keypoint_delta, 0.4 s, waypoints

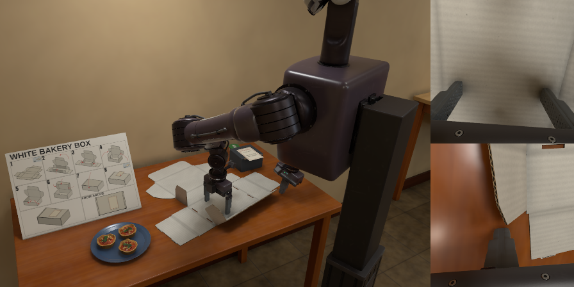R 297 850 1287, -16 97 16, -68 -23 69, 0. L 26 861 1194, 0 100 1, 70 0 -72, 105. Base. Camera 876, 1 44 90, 100 -2 0

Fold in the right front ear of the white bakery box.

R505509448476493524471484529 L501512496505499497497500502 B500500500
